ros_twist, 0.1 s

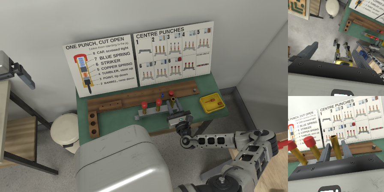R 478 -278 114, 100 -4 -3, -4 -100 0, 34. L 472 254 540, 0 0 -100, 0 -100 0, 110. Base. Camera 102 -10 1024, 44 -14 -89, -31 -95 0

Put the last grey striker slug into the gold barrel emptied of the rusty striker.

right_twist: {linear: {x: -0.091, y: -0.012, z: 0.010}, angular: {x: 0.04, y: 0.10, z: -0.05}}
right_gripper: {position: 0.034}
left_twist: {linear: {x: 0.000, y: 0.000, z: 0.000}, angular: {x: 0.00, y: 0.00, z: 0.00}}
left_gripper: {position: 0.110}
cmd_vel: {linear: {x: 0.000, y: 0.000}, angular: {z: 0.00}}
